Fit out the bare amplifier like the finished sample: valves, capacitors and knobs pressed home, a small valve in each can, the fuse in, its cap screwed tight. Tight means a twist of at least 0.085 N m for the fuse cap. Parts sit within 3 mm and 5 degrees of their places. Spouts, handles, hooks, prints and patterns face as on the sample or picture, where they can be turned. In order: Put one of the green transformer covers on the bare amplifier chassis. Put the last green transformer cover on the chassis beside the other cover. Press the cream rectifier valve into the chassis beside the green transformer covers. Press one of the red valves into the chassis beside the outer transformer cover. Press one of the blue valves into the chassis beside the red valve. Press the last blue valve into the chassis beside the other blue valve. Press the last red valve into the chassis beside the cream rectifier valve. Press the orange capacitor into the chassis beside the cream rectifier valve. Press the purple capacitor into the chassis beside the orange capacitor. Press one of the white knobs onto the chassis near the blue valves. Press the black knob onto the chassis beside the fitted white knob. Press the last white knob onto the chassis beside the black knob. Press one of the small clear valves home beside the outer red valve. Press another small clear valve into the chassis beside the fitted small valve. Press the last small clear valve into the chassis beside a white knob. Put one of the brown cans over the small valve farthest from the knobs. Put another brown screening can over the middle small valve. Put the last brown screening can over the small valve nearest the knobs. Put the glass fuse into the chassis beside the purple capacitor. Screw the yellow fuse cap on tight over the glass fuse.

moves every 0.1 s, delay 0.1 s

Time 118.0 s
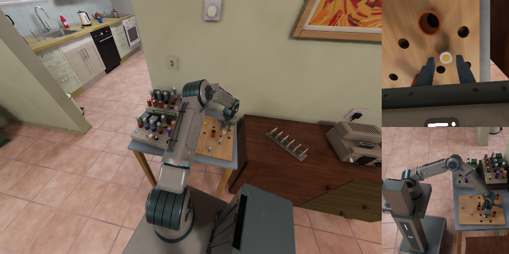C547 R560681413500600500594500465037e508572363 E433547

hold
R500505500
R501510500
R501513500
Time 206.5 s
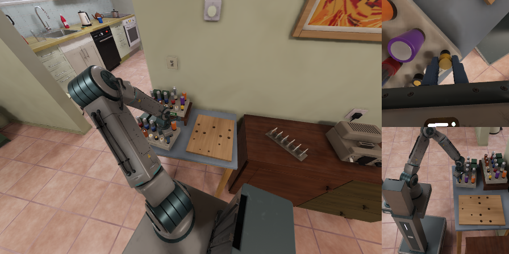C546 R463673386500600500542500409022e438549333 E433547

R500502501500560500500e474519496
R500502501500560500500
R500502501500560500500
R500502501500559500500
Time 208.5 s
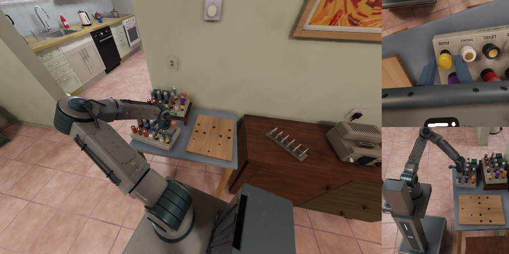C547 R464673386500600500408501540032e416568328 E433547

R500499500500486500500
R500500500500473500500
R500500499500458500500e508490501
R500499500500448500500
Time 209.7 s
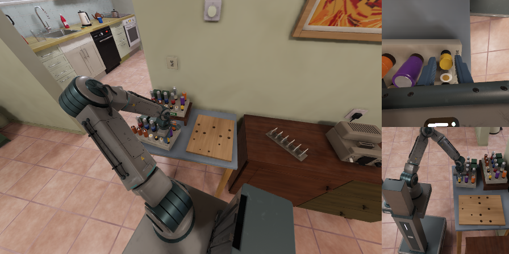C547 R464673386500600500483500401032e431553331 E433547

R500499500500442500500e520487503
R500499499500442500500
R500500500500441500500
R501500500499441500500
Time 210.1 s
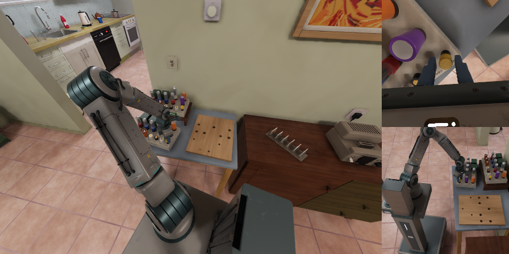C546 R463673386501600500562500421032e439548333 E433547

R500500500499441500500
R500500500500441500500
R500500500500442500500
R500500500500442500500
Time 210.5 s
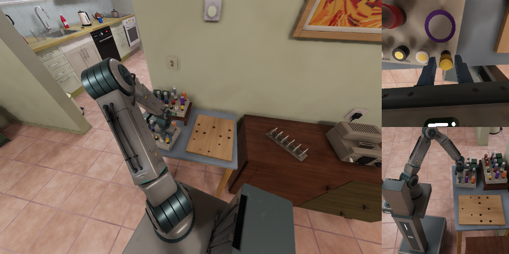C547 R464673386500600500600500494032e450544335 E433547

R499500500499441500500e519495503
R500500499499441500500
R500499500500442500500
R501499500500442500500
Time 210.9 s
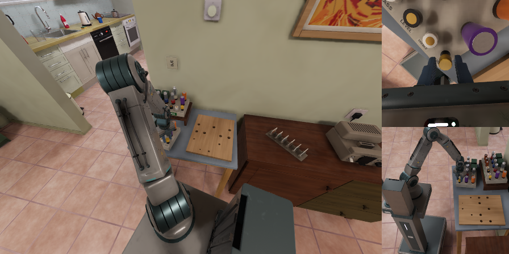C547 R463673386501600499571500570032e458541336 E433547

R501500500500441500500
R500501500499441500500
R500500500499442500500
R500500500500442500500
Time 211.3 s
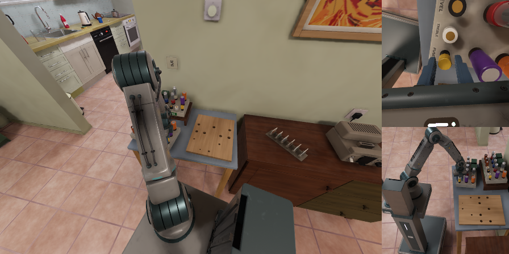C547 R464673386501600500496500600032e467540338 E433547

R500500500500442501500e519499503
R500500499499444501500
R500500500500453500500
R500500500500466500468
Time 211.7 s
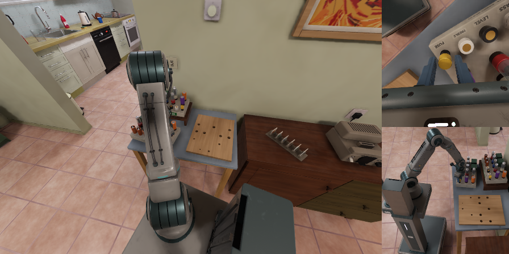C547 R463673386500600499424501565032e475540340 E433547

R500500500500482500500
R500500500
hold
R500500500500503500500
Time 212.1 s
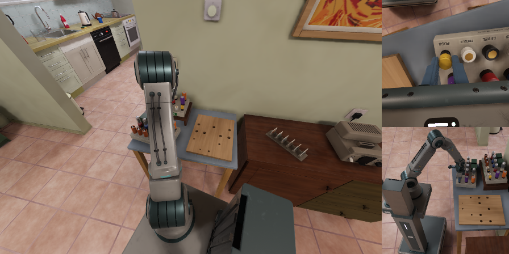C546 R464673386500600500407500538022e478540340 E433547

R500501500500514500500
R500501500500527500500
R500501500500542500500
R500501500500553500500
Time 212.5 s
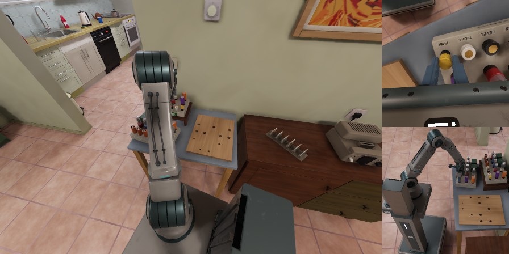C546 R463673386500600500416500554022e476540340 E433547

R500501500500559500500
R500501500500560500500
R500501500500559499500e475502496
R500501500500559499500
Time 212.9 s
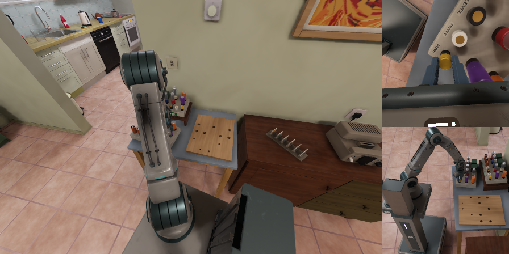C546 R464673386500600499479501598022e469540339 E433547

R500501501501559499500
R500501501501559499500
R500501501501559499500
R500501501500559499500
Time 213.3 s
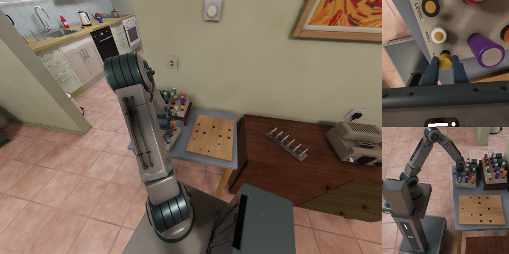C546 R464673386500600499559501581022e460541337 E433547

R500501501500559499500
R500501501501559499500e472508495
R500501501500559499500
R500501501500559499500
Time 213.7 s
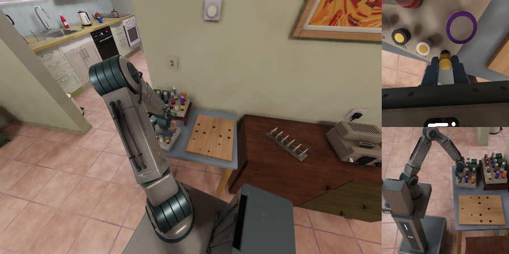C546 R463673386500600500599500510022e451543335 E433547

R500501501500558499500
R500501501500558499500
R500501501500559499500
R500501501500559499500
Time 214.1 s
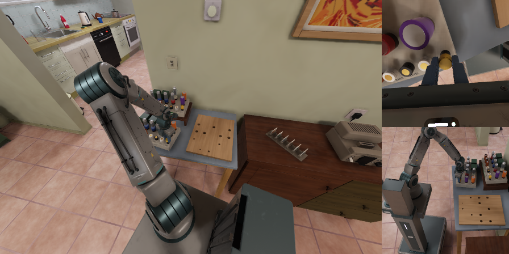C546 R464673386500600500575500434022e442547334 E433547

R500501501500559499500e473517495
R500501501500559499500
R500501501500559499500
R500501501500559499500
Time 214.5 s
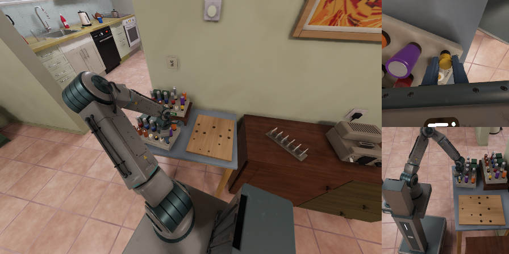C546 R464673386500600500500500400022e432552332 E433547

R500501501500559499500
R500501501500559500500e479520497
R500501501500558500500
R500501501500558500500
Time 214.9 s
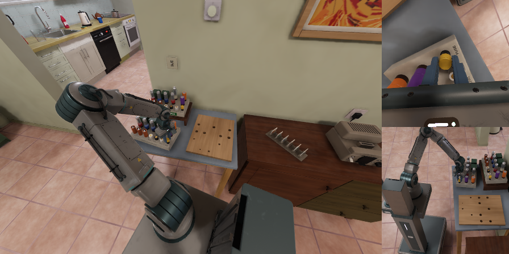C546 R464673386500600500426500433022e424559330 E433547

R500501501500559500500
R500501501500557500500e485519498
R500501501500547500500
R500501501500534500500
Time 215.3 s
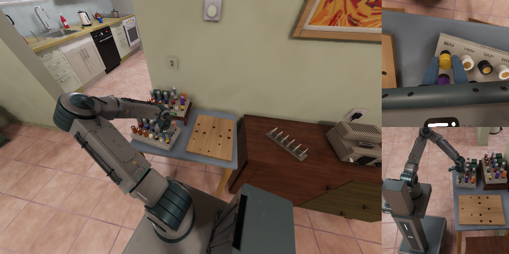C546 R464673386501600500400501509022e417566329 E433547

R500501501500518500500
hold
hold
hold
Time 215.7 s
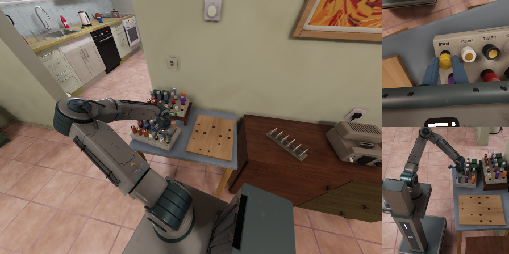C546 R464673386501600500408501540022e415569328 E433547

R500501501500500500510
hold
hold
hold
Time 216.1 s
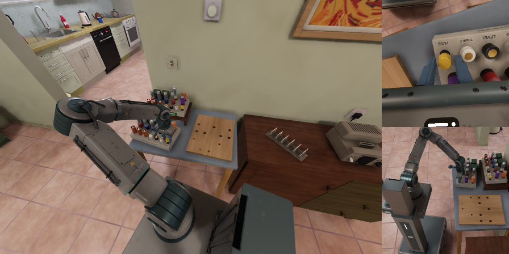C547 R464673386501600500408501540032e415569328 E433547

R500500499500492500500
R500500500500479500500
R500500500500465500500
R500500500500452500500e510488502
